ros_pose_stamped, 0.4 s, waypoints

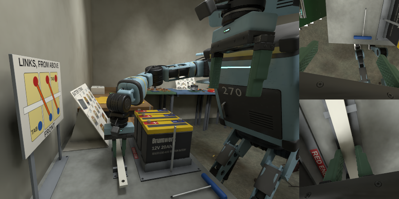R 621 -145 28, -1 0 -100, 99 -16 -1, 23. L 471 176 334, -1 0 -100, -34 -94 0, 110. Base. Camera 751 364 352, -44 -88 -19, -90 44 5
right_pose: {position: {x: 0.6207, y: -0.1448, z: 0.0277}, orientation: {x: -0.763, y: -0.647, z: 0.004, w: 0.001}}
right_gripper: {position: 0.0230}
left_pose: {position: {x: 0.4705, y: 0.1763, z: 0.3335}, orientation: {x: 0.985, y: -0.174, z: -0.004, w: 0.001}}
left_gripper: {position: 0.1095}
base: {forward: 0.0000, left: 0.0000, turn_left: 0.000}

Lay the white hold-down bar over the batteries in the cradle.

right_pose: {position: {x: 0.6206, y: -0.1447, z: 0.0670}, orientation: {x: -0.763, y: -0.647, z: 0.005, w: 0.001}}
right_gripper: {position: 0.0000}
left_pose: {position: {x: 0.4700, y: 0.1759, z: 0.3330}, orientation: {x: 0.985, y: -0.174, z: -0.004, w: 0.001}}
base: {forward: 0.0004, left: 0.0005, turn_left: 0.000}
